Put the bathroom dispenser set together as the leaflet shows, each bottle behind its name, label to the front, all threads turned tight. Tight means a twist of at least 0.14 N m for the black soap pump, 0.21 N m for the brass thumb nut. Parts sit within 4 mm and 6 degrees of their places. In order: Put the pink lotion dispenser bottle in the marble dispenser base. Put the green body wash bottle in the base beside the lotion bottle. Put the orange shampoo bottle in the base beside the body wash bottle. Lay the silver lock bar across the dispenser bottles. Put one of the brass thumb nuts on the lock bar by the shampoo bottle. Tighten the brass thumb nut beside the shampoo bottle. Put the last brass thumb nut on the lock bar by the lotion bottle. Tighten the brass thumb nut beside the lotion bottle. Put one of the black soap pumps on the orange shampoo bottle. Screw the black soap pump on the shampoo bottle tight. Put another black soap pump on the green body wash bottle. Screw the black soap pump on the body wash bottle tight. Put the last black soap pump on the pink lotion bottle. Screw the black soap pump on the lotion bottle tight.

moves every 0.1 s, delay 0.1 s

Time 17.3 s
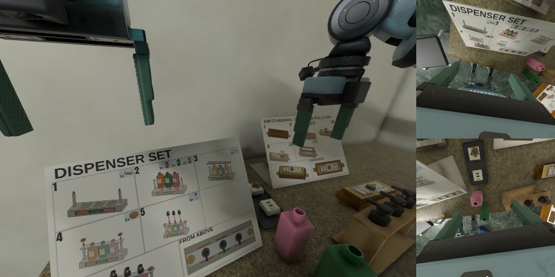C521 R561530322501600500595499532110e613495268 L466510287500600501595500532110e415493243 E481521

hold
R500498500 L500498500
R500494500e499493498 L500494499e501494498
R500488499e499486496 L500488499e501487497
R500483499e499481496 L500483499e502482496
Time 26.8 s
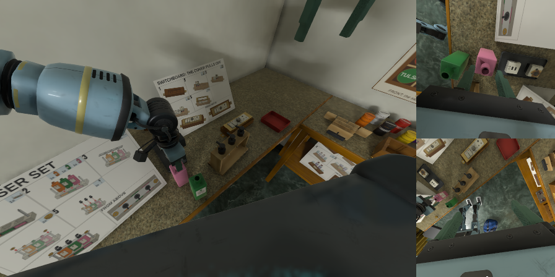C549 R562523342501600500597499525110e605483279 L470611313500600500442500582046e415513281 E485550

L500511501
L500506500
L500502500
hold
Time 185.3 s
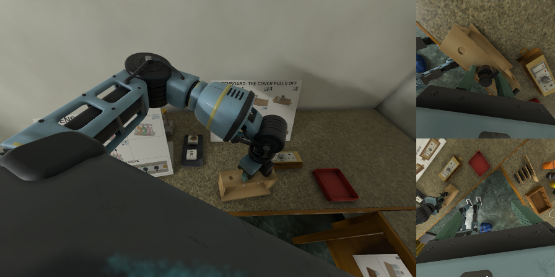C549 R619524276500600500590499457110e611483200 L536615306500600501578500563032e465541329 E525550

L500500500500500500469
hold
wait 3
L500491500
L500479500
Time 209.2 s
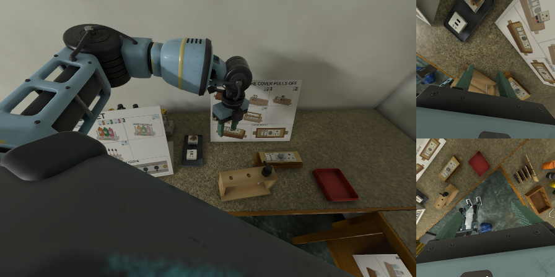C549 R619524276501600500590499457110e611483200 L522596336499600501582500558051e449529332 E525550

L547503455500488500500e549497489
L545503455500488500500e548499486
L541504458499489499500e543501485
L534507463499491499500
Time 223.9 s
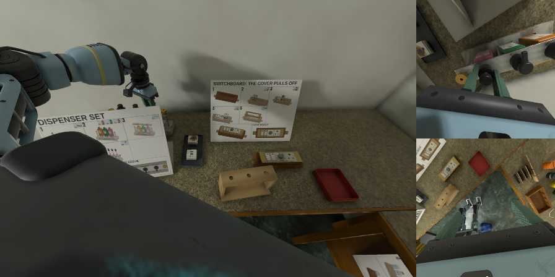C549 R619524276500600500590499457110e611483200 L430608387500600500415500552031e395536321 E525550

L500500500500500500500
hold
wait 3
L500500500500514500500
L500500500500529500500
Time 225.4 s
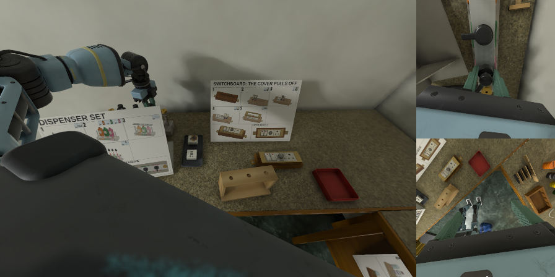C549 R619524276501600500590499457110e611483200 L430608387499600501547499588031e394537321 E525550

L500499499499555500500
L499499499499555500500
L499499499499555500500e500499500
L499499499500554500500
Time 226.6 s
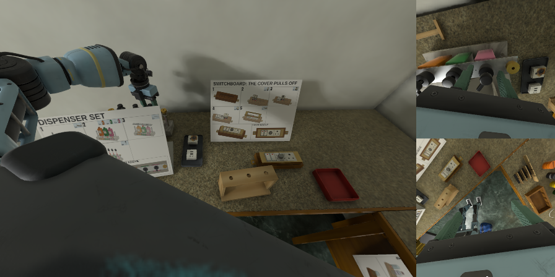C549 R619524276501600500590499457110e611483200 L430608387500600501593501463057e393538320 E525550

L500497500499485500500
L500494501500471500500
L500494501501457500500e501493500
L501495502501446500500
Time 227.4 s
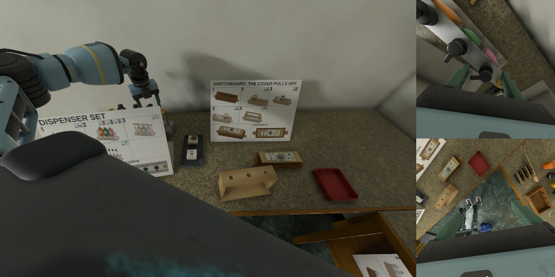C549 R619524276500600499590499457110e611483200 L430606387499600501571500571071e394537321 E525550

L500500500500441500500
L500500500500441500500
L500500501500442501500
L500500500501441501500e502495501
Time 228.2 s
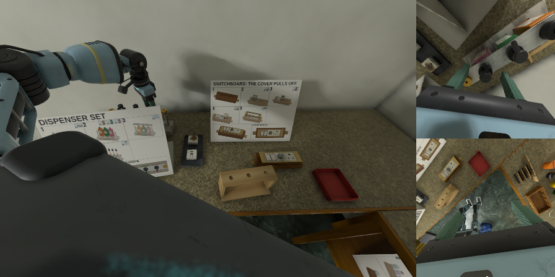C549 R619524276500600500590499457110e611483200 L430606387500600499418500557071e395535321 E525550

L500500500500442501500e502496501
L501500500500441500500
L500500500501441500500
L499500500500441501500
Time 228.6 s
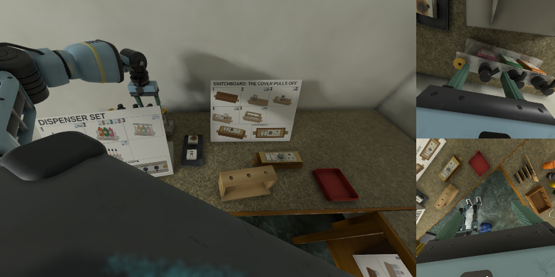C549 R619524276500600500590499457110e611483200 L430606387500600499404500474071e395534321 E525550

L500500500500442501500e501495499
L501500500500441500500
L500500500500441500500
L499501500500441500500
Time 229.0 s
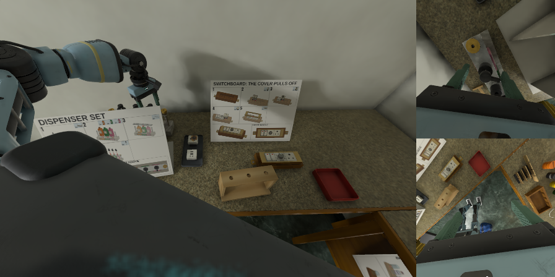C549 R619524276500600500590499457110e611483200 L430606387501600500458500409071e395533321 E525550

L499503500500442501500
L500505500500443501500
L501506500500451500500
L500506500500462500460
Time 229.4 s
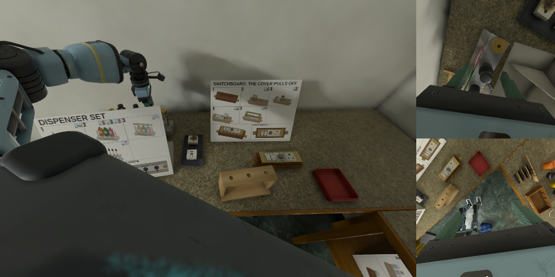C549 R619524276500600500590499457110e611483200 L430607387500600500541500409071e395533321 E525550

L500504500500479500460
L500501500500493500460
L500500500500499500460
L500500500500500500461
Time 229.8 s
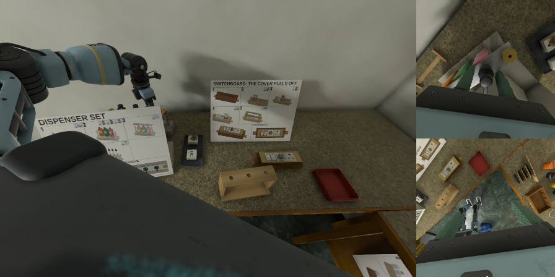C549 R619524276501600500590499457110e611483200 L430609387501600500563500423032e395534321 E525550

L500500500
hold
hold
L500500500500515500500
L500500500500531500500
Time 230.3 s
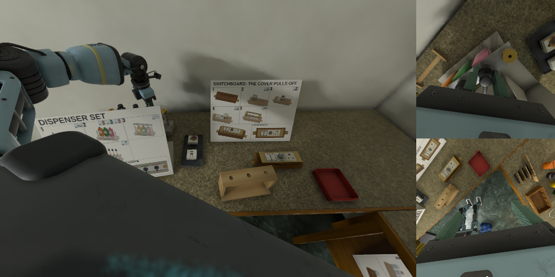C549 R619524276500600500590499457110e611483200 L430609387501600500557500418031e395534321 E525550

L499500499500544500500
L499500500500553500500
L499500500499558500500
L500500500499559500500
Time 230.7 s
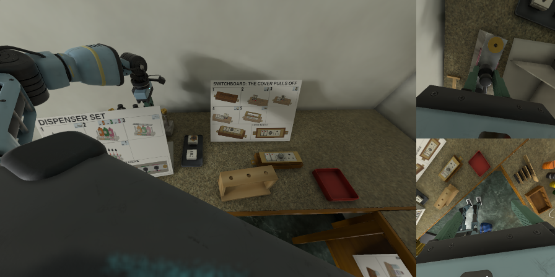C549 R619524276500600500590499457110e611483200 L430609387501600500486500401031e395536321 E525550

L500500500500559500500e501500501
L500500500500559500500
L500500500499559500500
L500500500499558500500
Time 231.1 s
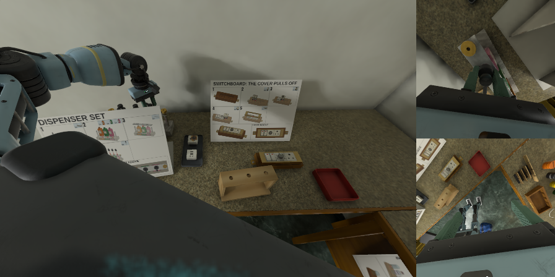C549 R619524276500600500590499457110e611483200 L430609387500600500415500447031e395536321 E525550

L500500499499559500500
L500500499499559500500e501499500
L500500499500559500500
L501500500500558500500
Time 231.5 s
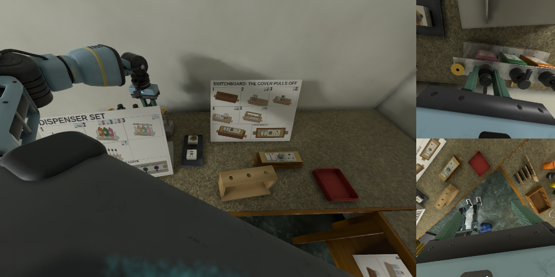C549 R619524276501600500590499457110e611483200 L430609387500600500405500531031e395537321 E525550

L500500500499559500500
L500500500499559500500
L500500499500559500500e499498499
L500500499500559500500
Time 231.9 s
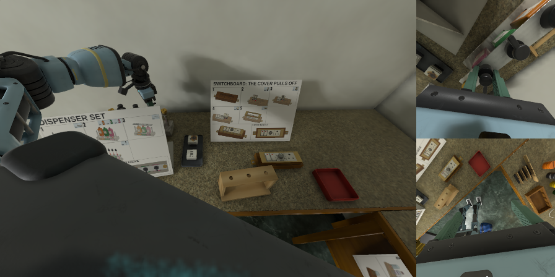C549 R619524276500600500590499457110e611483200 L430609387499600500463500593031e395538321 E525550

L500500499500559500500
L500500499499558500500
L500500499499559500500
L499500499499559500500
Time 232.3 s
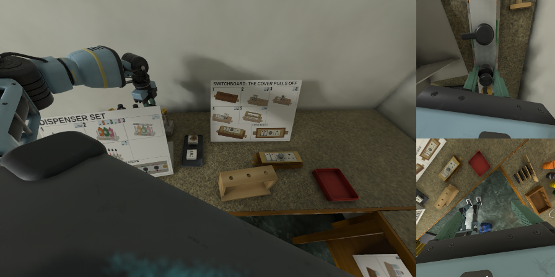C549 R619524276500600500590499457110e611483200 L430609387499600501547500588031e394539321 E525550

L499500499499558500500e500499500
L499500499499559500500
L500500500500559500500
L500500500500557500500
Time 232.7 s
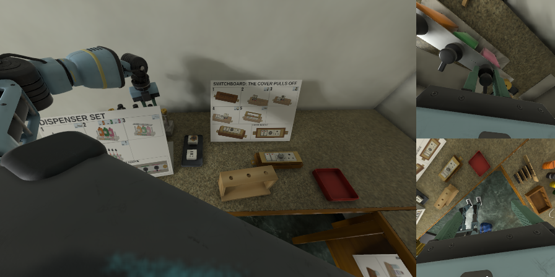C549 R619524276500600500590499457110e611483200 L430609387500600501598499520031e393539320 E525550

L499500499499549500500
L499500499499538501500
L499500499500522501500e501497501
L500500500500509500500
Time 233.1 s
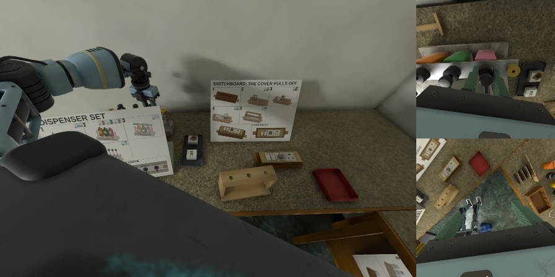C549 R619524276500600500590499457110e611483200 L430609387500600501594500467031e393539320 E525550

hold
hold
hold
L500500500500501500514
hold
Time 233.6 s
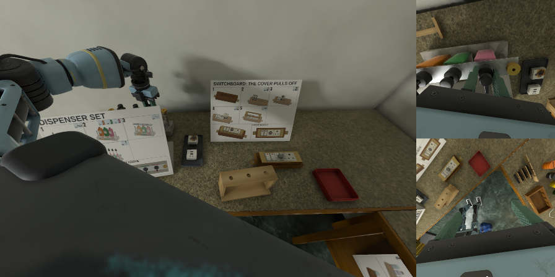C549 R619524276501600500590499457110e611483200 L430609387500600501594500465031e393539320 E525550

hold
hold
hold
hold
L500495500
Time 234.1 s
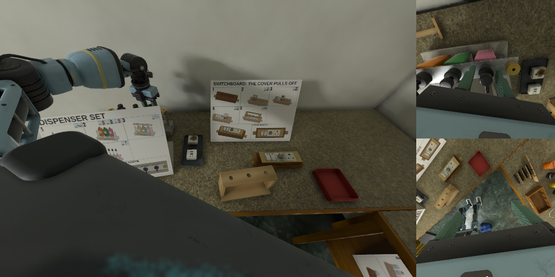C549 R619524276500600500590499457110e611483200 L430609387500600501594500465045e393539320 E525550

L500488500
L500476499
L499466498
L497458492
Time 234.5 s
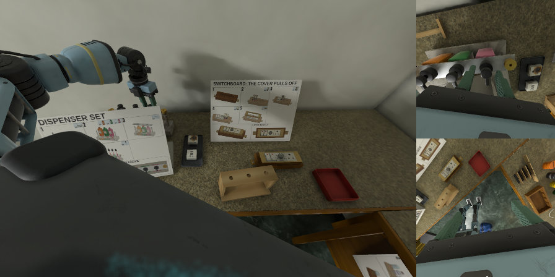C549 R619524276500600500590499457110e611483200 L430600386501600501593500465045e392536319 E525550

L495454485
L492452476
L489452469
L488452465
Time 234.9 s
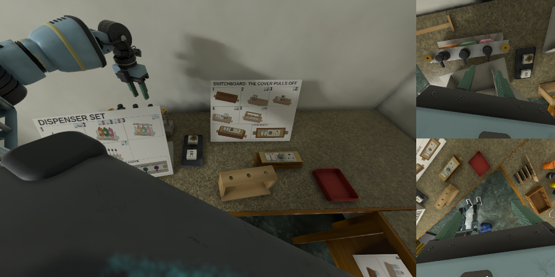C549 R619524276500600500590499457110e611483200 L427580377501600501594500465045e384532312 E525550

L488452465e480492481
L489455467
L490460470
L492471477498500501500
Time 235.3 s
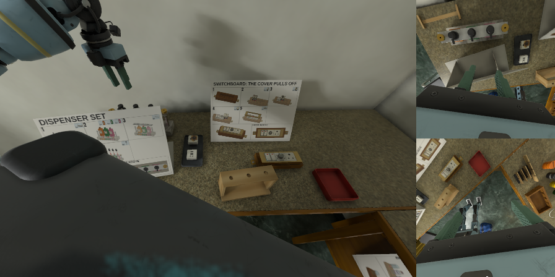C549 R619524276500600500590499457110e611483201 L422561363501600502593500465045e376530305 E525550

L495481486
L499491494
L500498498
hold
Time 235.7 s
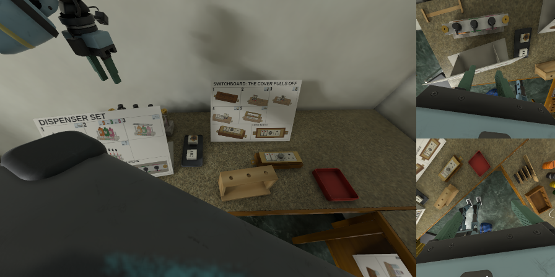C549 R619524276500600500590499457110e611483200 L421556359500600500594500465045e375530304 E525550

hold
hold
hold
hold
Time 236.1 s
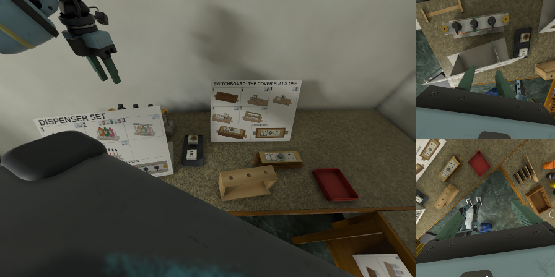C549 R619524276501600500590499457110e611483200 L421556359500600500594500465045e375530304 E525550

hold
hold
hold
hold
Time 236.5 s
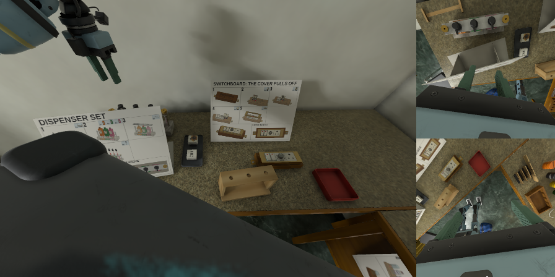C549 R619524276501600500590499457110e611483200 L421556359500600500594500465045e375530304 E525550

done
